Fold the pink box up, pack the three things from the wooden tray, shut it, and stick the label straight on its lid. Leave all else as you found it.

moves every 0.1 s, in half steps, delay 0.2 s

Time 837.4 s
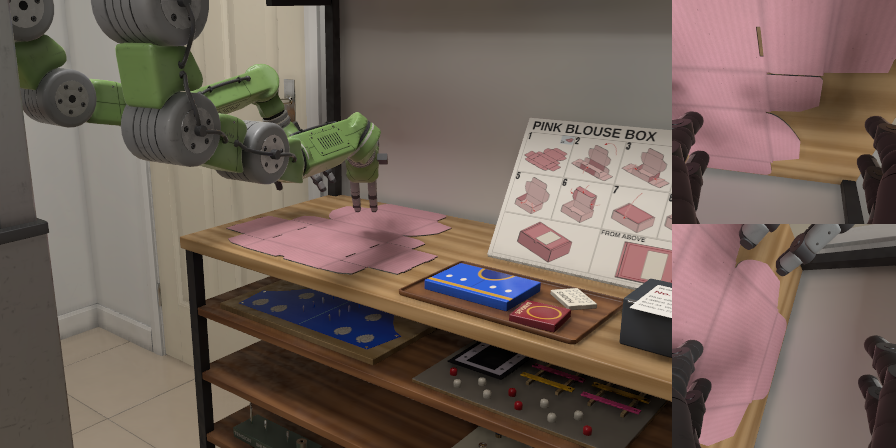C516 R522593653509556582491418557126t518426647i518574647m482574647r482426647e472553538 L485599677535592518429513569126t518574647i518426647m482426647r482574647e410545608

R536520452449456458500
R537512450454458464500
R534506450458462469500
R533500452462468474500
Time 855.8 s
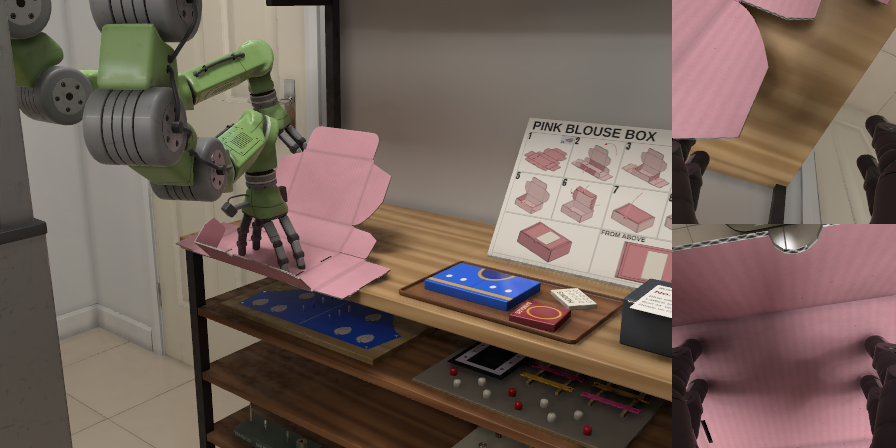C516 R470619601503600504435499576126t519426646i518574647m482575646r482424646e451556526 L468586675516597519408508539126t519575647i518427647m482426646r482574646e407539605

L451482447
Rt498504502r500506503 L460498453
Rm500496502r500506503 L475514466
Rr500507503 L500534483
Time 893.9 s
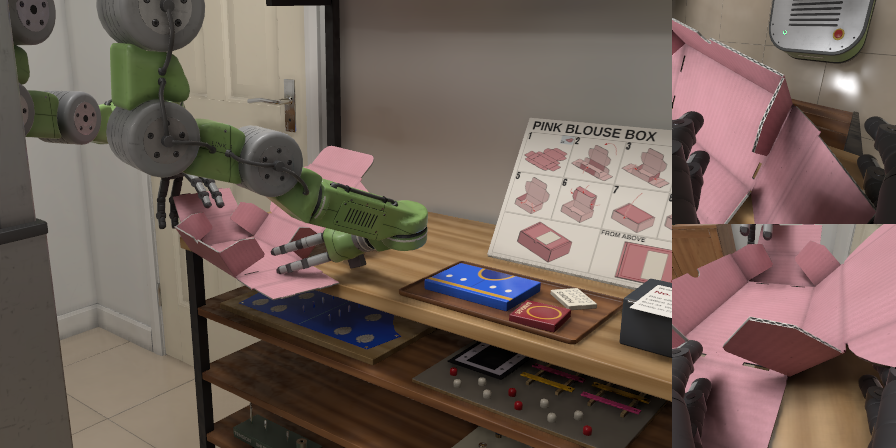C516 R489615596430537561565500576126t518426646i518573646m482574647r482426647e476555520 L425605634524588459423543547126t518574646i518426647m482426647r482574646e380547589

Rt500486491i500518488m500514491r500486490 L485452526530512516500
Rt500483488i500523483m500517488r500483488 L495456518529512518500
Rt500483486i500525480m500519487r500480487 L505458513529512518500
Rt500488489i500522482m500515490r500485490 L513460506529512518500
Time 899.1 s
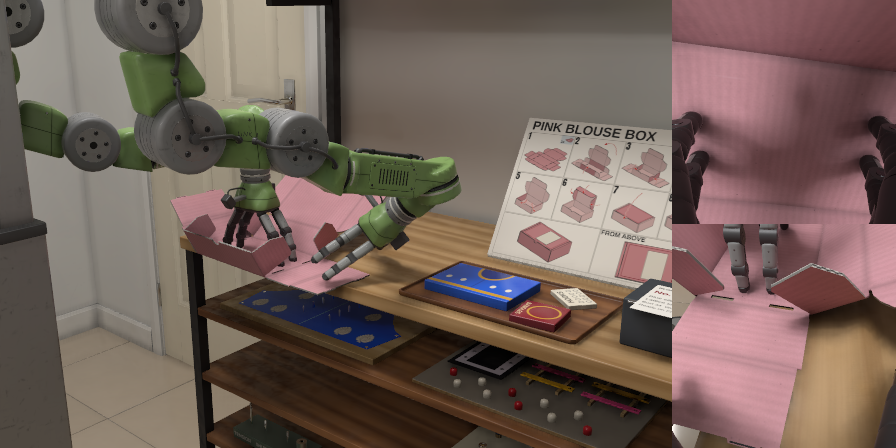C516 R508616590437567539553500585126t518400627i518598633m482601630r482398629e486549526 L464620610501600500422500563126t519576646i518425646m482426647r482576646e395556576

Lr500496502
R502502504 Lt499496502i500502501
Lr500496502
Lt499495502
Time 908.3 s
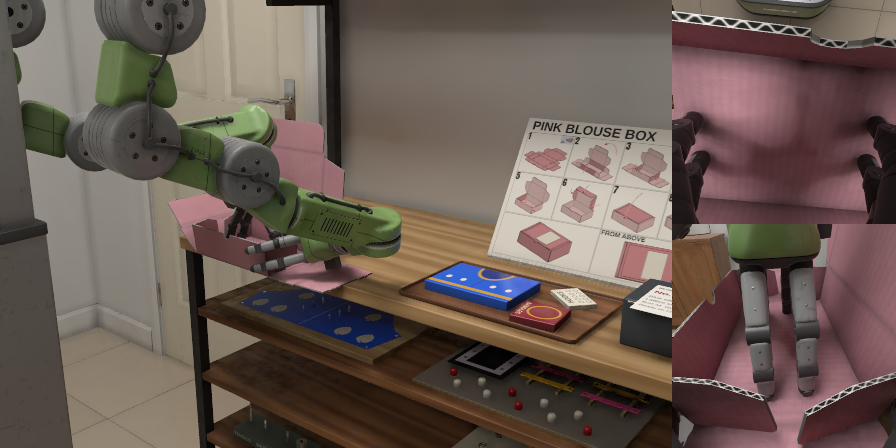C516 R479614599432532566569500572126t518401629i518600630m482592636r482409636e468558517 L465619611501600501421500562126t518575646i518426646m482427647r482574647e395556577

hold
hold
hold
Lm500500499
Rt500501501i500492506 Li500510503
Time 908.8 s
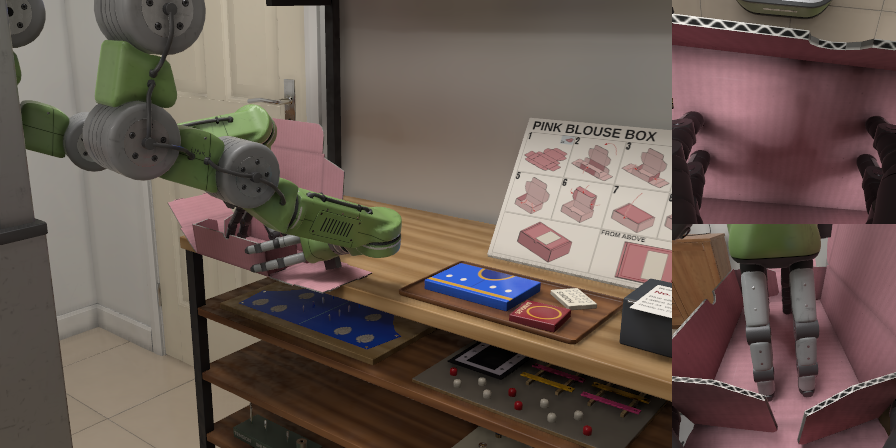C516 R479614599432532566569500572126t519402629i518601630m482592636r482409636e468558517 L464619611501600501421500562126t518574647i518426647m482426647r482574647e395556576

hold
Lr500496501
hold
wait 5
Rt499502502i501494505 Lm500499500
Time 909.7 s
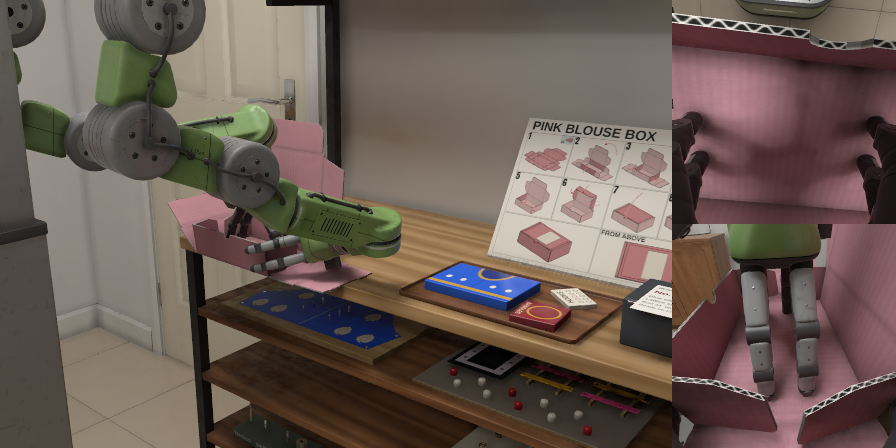C516 R479614599432532566569500572126t518402629i518600630m482592636r482409636e468558517 L464619611501600501421500562126t518574647i518426646m482426647r482574647e395556577

hold
Lm500500501r500497502
hold
Lt500490503
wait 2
Lr500497501
hold
Lm500500499
Li500509504
hold
Rt501502501i500492506r500501501
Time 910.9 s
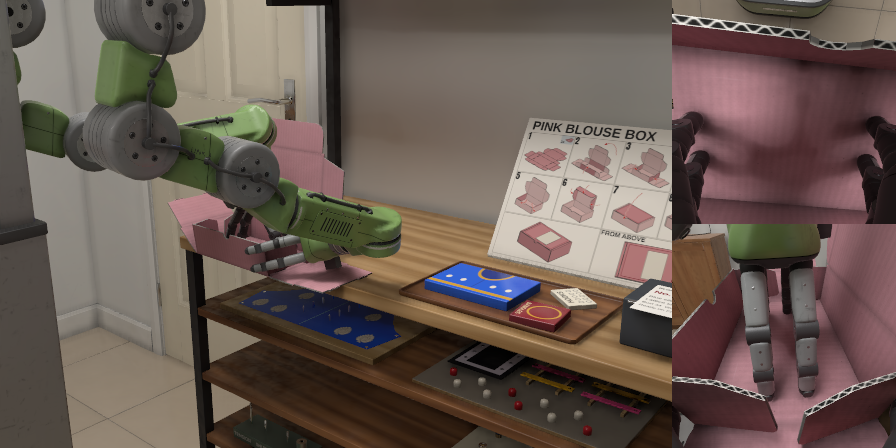C516 R479614599432532566569500572126t518402629i518600630m482592636r482409636e468558517 L464619611501600501421500562126t518574646i518426647m482426646r482574647e395556576

Lr500497500
hold
Lt500491504
Li500509503r500497501
Lm500500501
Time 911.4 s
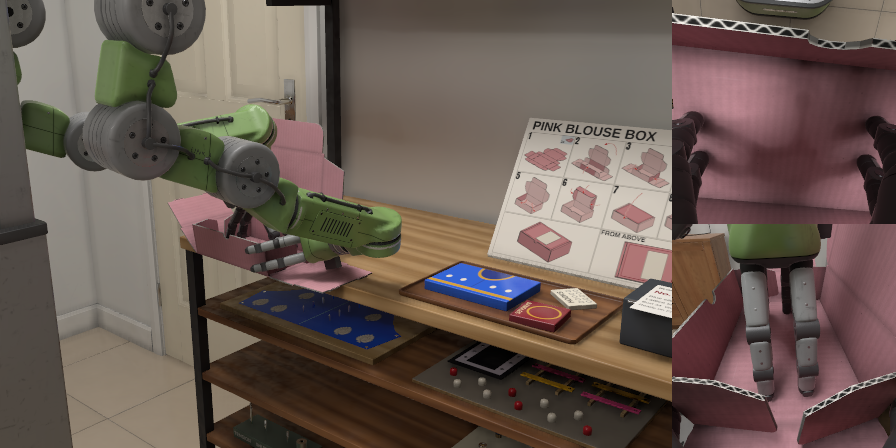C516 R479614599432532566569500572126t518402629i518599630m482592636r482409636e468558517 L464619611501600500421500562126t519574647i518426647m482426646r482574646e395556577

hold
hold
Rt500501501i500494505r500502501 Lt500491503
Li500508502r500498502
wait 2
R498502499505498506500 Lt500492502
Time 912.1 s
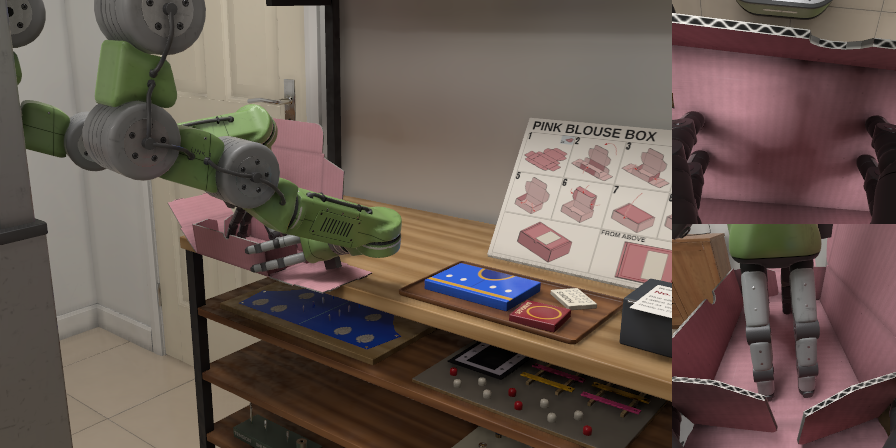C516 R479614599432532566569500572126t518402629i518600630m482592636r482409636e468558517 L465619611501600501421500562126t519575647i518427647m482426647r482574647e395556577

R502502494512498511500
R503502495509498508500t500504503i500491506m500496501r500504502
Rm500496502 Li500508503
Rt500507505i500491505m500495502r500506502 Lt499492503
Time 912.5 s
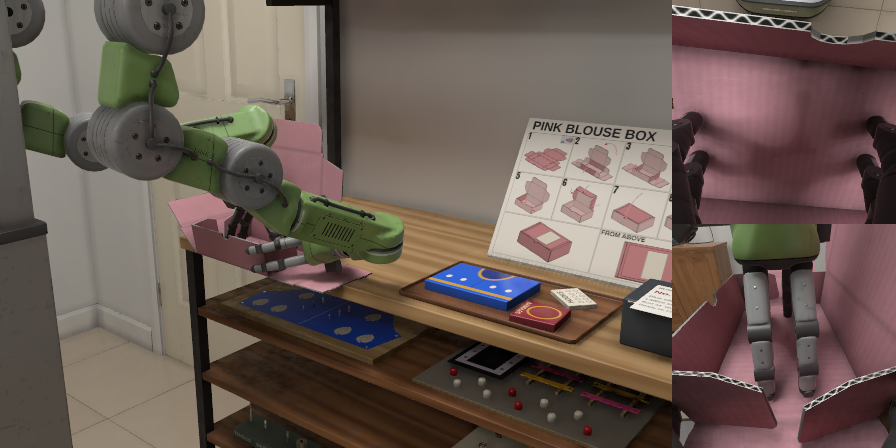C516 R479614598430525567569499573126t518403630i518598632m482591636r482410637e470559518 L465619611501600501421500562126t519574646i518426646m482426647r482574647e395556576

R497500501500500500500t500505504i500494503r500505502 Lm500500499
Rm500496502 Lm500501499r500498500
Rm500496502
Rt500501501r500503502
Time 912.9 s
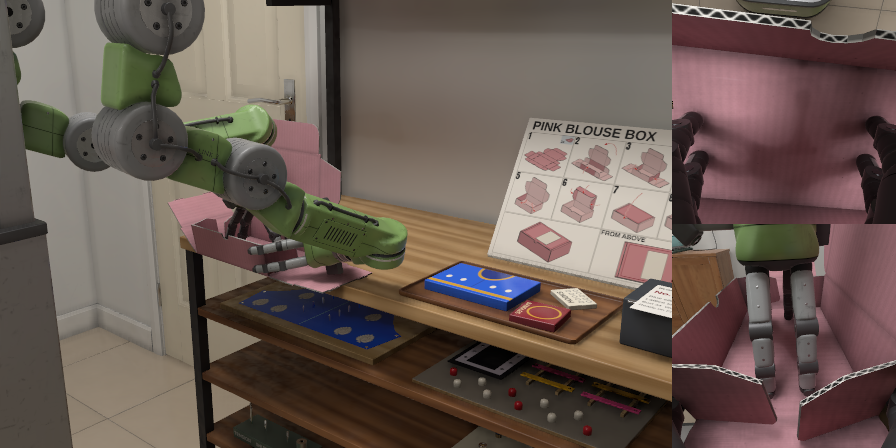C516 R479614598429524567569500573126t518408633i518592635m482587638r482414638e470559518 L464619611501600501421500562126t518574647i518426646m482426647r482574647e395556576

Li500508504m500501501
Rm500496502 Lr500499501
Rt500501500i500498501
Li500508503
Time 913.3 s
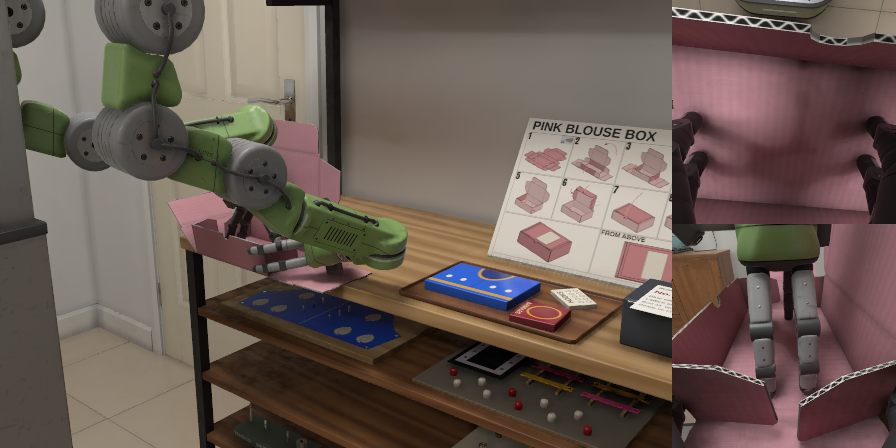C516 R479614598429524566568500573126t518407634i518592635m482587638r482414638e471559518 L464619611501600501421500562126t518574647i518426647m482425646r482573646e395556577

Rt500501501i500497502m500494503r500505502 Lm500501501
Rt500502501i500496503m500493504r500507503
Rt500502502i500495504m500491505r500508504
Rt500503502i500493504m500490505r500508504 Li500508502
Ri500492504m500488505r500510504
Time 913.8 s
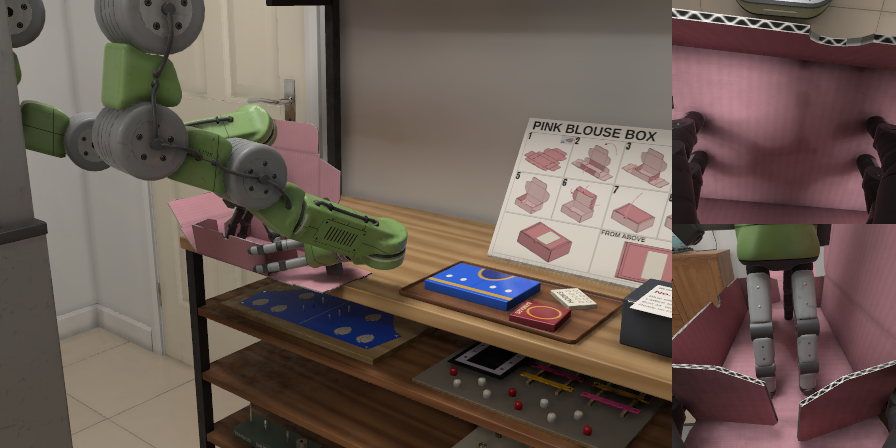C516 R479614598429524567568500573126t518409634i518591635m482586638r482415639e471559518 L464619611501600501421500562126t518574647i518426647m482426647r482574647e395556577

Rt500503501i500493504m500487505r500511505 Li500507502
Rt500503502i500494504m500486506r500513506 Lm500502500r500499500
Rt500507504i500488506m500489505r500512505
Rt500507503i500486506m500488505r500513505 Lt500492503
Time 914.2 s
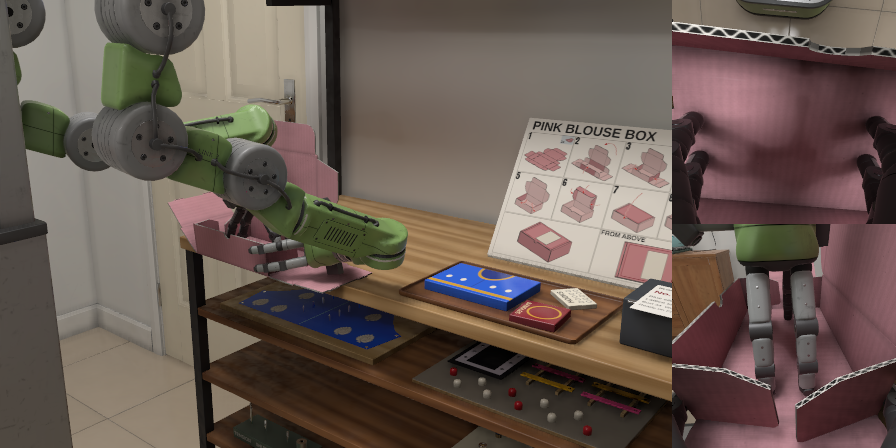C516 R480614598430524567569500573126t518412636i518587638m482584639r482417639e471559518 L465619611501600501421500562126t518575647i518426646m482426647r482574647e395556576

Rt500506503i500486507m500486506r500514506
Rt500505502i500486506m500485506r500515506
Rt500504502i500485507m500484506r500517507
Rt500505502i500483507m500483506r500519507
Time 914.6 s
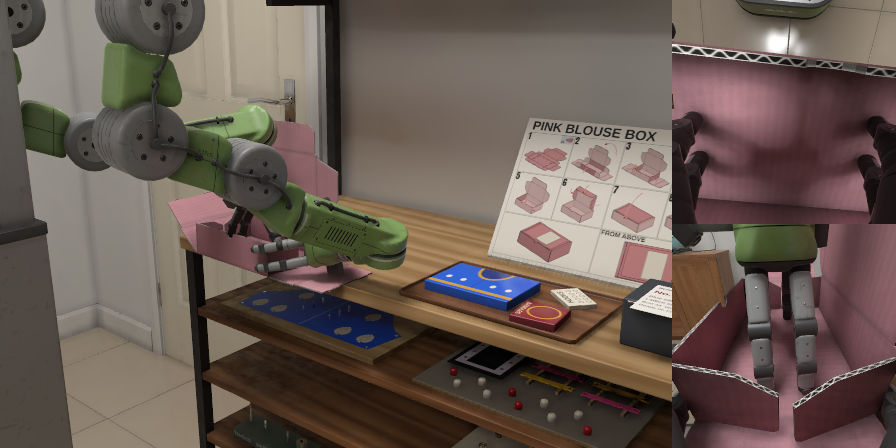C516 R480614598430524567569499572126t518419639i518583639m482582640r482418640e471559518 L465619611501600501421500562126t519575647i518426647m482426646r482574646e395556577

Ri500482507m500481507r500521507 Lm500501502
Rt500506502i500481507m500480507r500522507
Rt500507503i500480508m500478508r500524508 Lr500498501
Rt500507503i500479508m500476508r500525508 Lm500502501
Rt500508504i500478508m500475508r500527508 L491520496i500506503m500502500
Rt500509504i500476509m500473508r500529509 L491498496
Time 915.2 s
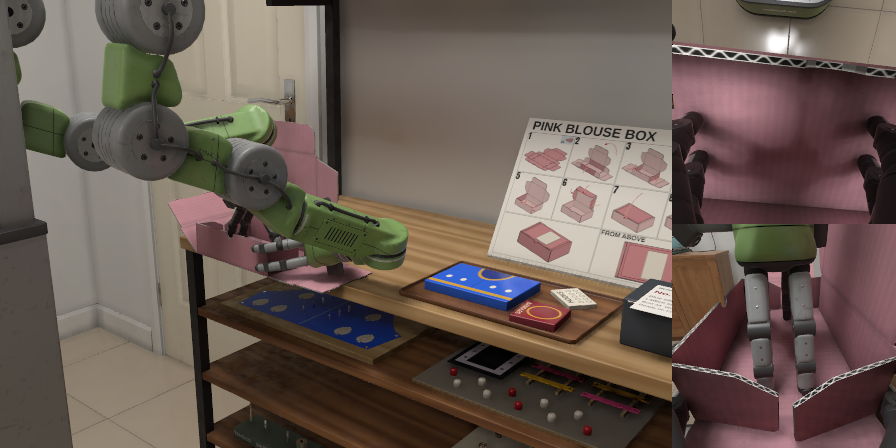C516 R480614598430524567569500572126t518420640i518582640m482581640r482419640e471559518 L465619611501600501421500562126t519575647i518426647m482426647r482574646e395556576

Rt500510504i500475509m500472508r500530509 L491470496t499493502
Rt500511504i500474509m500471508r500532509 L487436498m500502500
R499502497t500512504r500533509 L484410506502502501500t500503499i500498499m500499500r500501500
R516502491498498499500 L483402515502504504500t501506498i500495498e505468506
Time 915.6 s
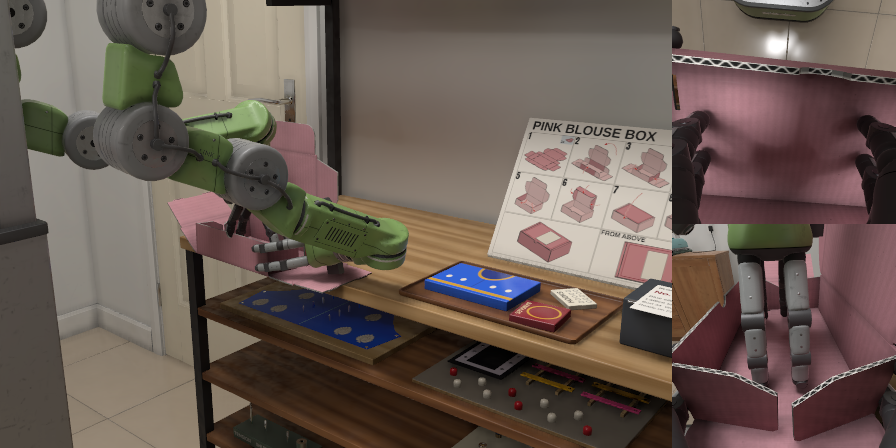C516 R480614598430524567569500573126t518419640i518581640m482580641r482418640e470559518 L463613610500600500422500562120t518567649i518432649m482428647r482573647e394554576

R531502487498496499500 L480406530504504508500e513472513
R539502486i500476508r500532509 L467422548502498511500t500503499e515474520
R541502487 L452444559499494512500i500498499
R541502487498498499500 L437470564494494508500
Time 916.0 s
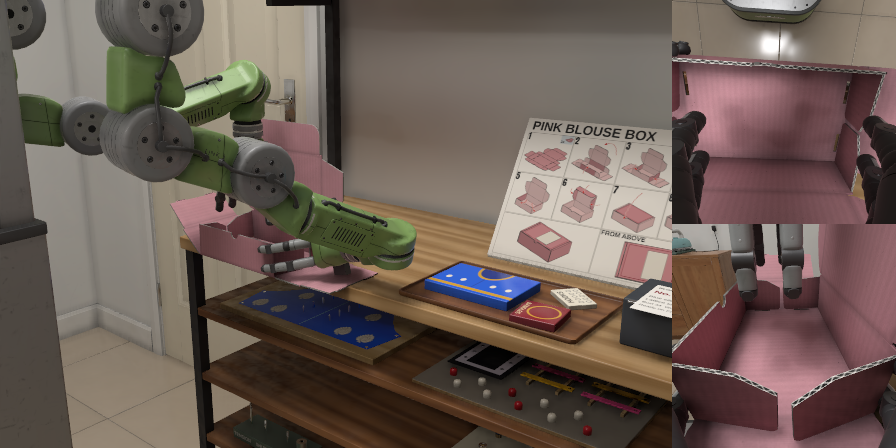C516 R485614596428524565567500574126t518419639i518580640m482580641r482418640e475559519 L458595616496600502423495563126t518573647i518427647m482426647r482574647e395548578

R532502488 L425490563491496503500
R517502492499498497500 L422498561490496500500
L422500561490494500500
R499502497 L422500558490494500500
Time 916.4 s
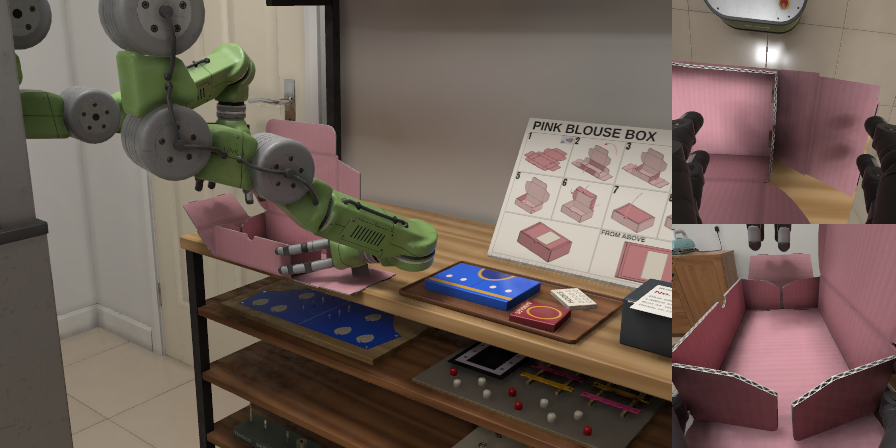C516 R492614594427524565566500575126t518419639i518580640m482580641r482418640e481557521 L444591629493600496420497560126t518574647i518426647m482426647r482574647e391544582

L419502554487494498500
L416502549485494497500
L415506546483492493500
L418512546484494491500
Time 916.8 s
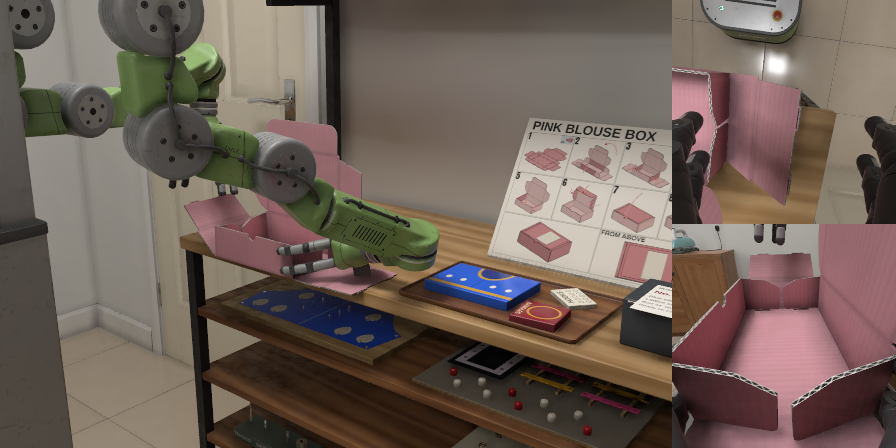C516 R492614594427524565566500575126t518419639i518580640m482580641r482418640e481557521 L427591640495599486418504557126t518574647i518426647m482426647r482574647e386542587

L424524547483496489500
Ri500477508r500533509 L433540549485500487500
L449544543489502488500
L471528524
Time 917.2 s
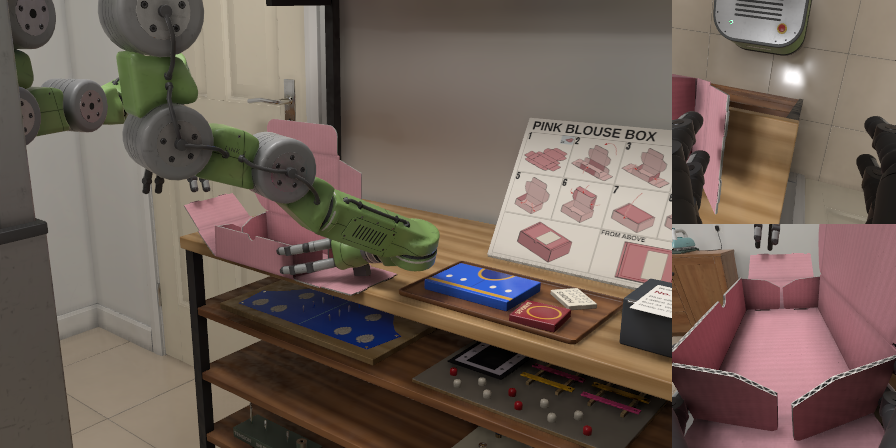C516 R492614594427524565566500575126t518419639i518580640m482580641r482418640e481557521 L412596650504596474417518553126t518574647i518426647m482426647r482574647e382543595

hold
hold
L502498497500500500500
hold
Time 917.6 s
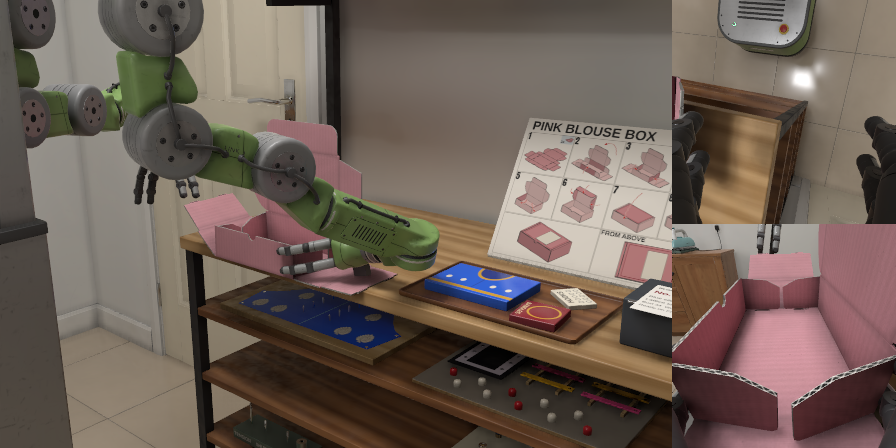C516 R492614594427524565566500575126t518419639i518580640m482580641r482418640e481557521 L408600653507596472418522553126t518574647i518426647m482426647r482574647e381545598

Ri500478508m500473508r500534509
L498508499
L497530498499502497500
L494550498498502496500e496524502
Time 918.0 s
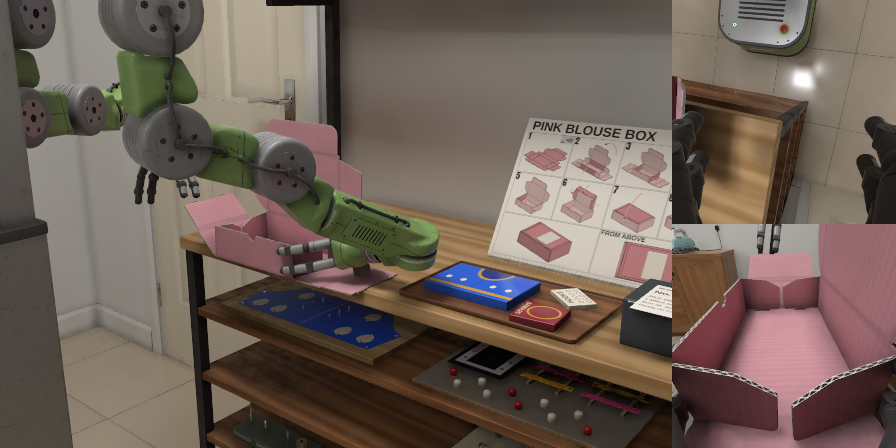C516 R492614594427524565566500575126t518419639i518580640m482580641r482418640e481557521 L408600653507595471418522553126t518574647i518426647m482426647r482574647e381545598

L491560499498502496500e495526504
L496544495497502493500
L513502477496500492500
L533468462492498490500
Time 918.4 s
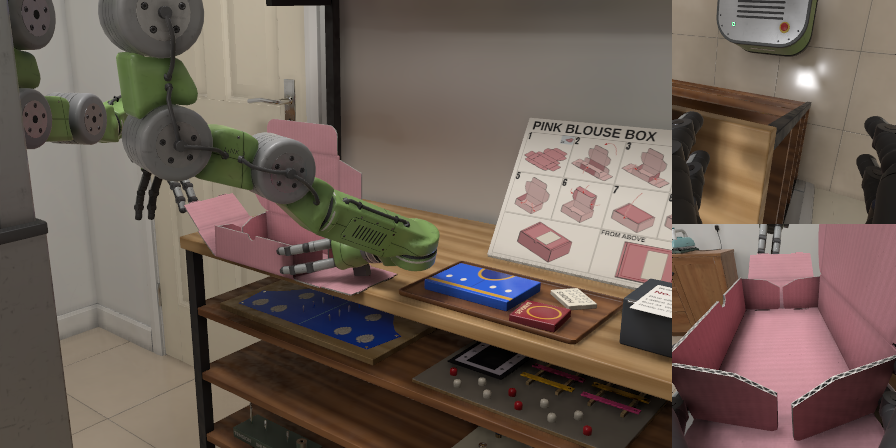C516 R492614594428524565567500575126t518419639i518580640m482580641r482418640e481558521 L407611653510594469420526554126t518574647i518426647m482426647r482574647e380550598

Rt500512505r500535509 L543462452492498490500
L548470448491498489500e503488478
L549482446491498489500e504496476
L549494446490498490500e503504478
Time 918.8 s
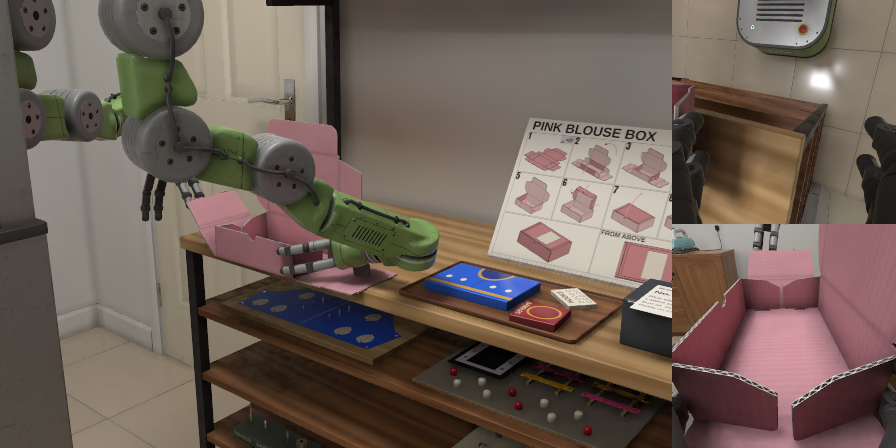C516 R492614594427524564566500575126t518419639i518580640m482580641r482418640e481558521 L416605644517592464421534551126t518574647i518426647m482426647r482574647e380546593

Re500500500 L550504445490498490500e504514476
Re500498500 L544508453491498492500e502518479
Re502496501 L524504473e501512488
Ri500479508r500536510
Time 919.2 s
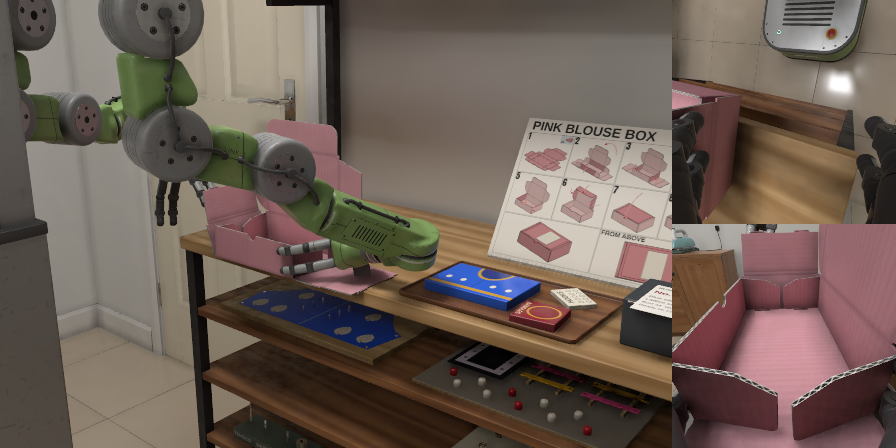C516 R492614594427524565566500575126t518419640i518580640m482580641r482418640e481557521 L426605633523588459423543548126t518574647i518427647m482426647r482574647e381548588

hold
L498500499i500498499
L509500501499502497500t500496500i500503500m500504500r500496500
L530500506500508493500t500490500i500509500m500510500r500490500
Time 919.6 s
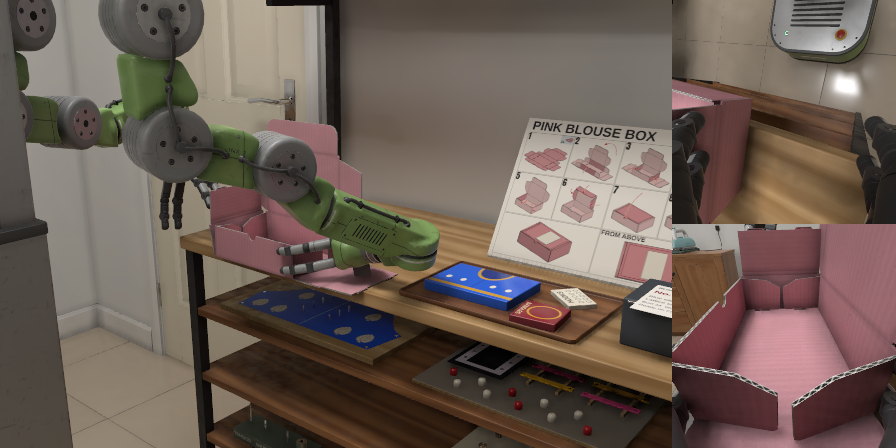C516 R492614594427524564566500575126t518419640i518581640m482580641r482418640e482557521 L427605632524588458423544547126t518574647i518427647m482426647r482574647e381549588

L546500507502510487500t500489499i500511499m500511499r500489499
L548498504502506482500t500491499i500509499m500509499r500490499
L544494496504500483500t500493500i500509499m500509499r500490499
L541490489503498485500t500494500i500511500m500510499r500488500
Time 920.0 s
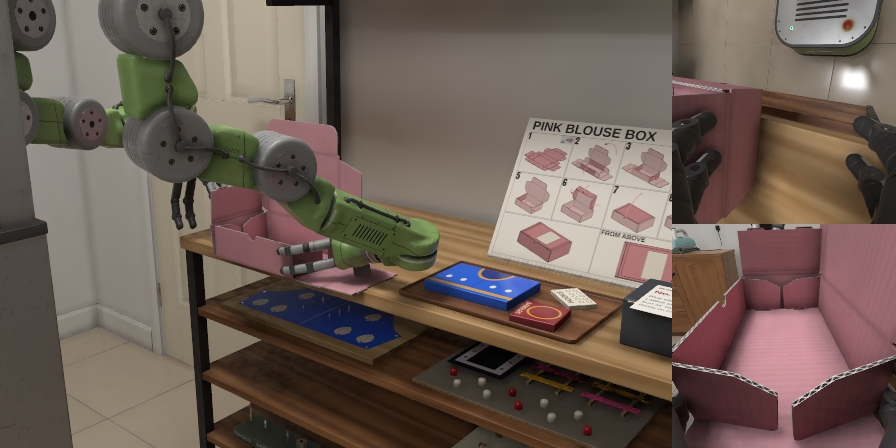C516 R492614594427524564566500575126t518420640i518581640m482580641r482418640e482557521 L435605634529586457430549551106t518562646i518440647m482441647r482561647e383550591

L541488482502498487500t500495500i500511500m500511500r500488500
L539490478500498486500t500494500i500512500m500511500r500487500
L536492476502498487500t500492500i500511500m500510500r500488500
Rr500537509 L532494474t500491500i500505500r500489500
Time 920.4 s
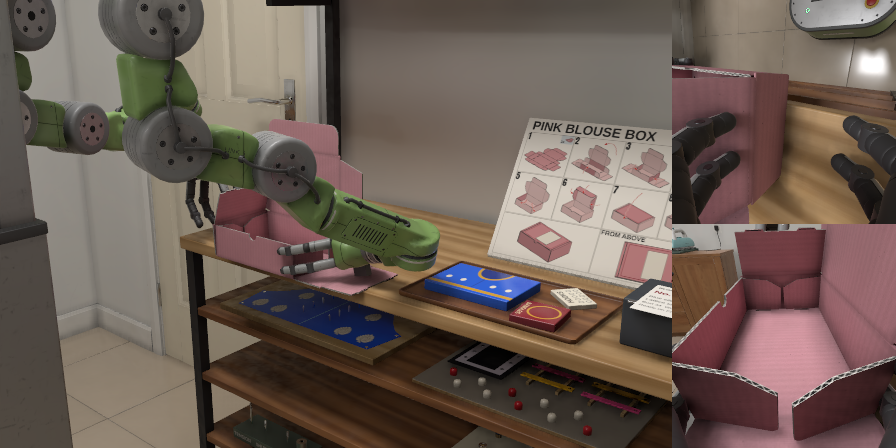C516 R492614594428524565567500574126t518420640i518581640m482580641r482419640e481557521 L443603631538583459435555551080t518554647i518458647m482459646r482546646e383552589

L527500475t500490500i500501500r500495500
L522510479t500490500r500497500
L515518481501500498500t500498500i500500501m500498501r500497500
L507524486507500497500t500491499i500515497m500512498r500482497
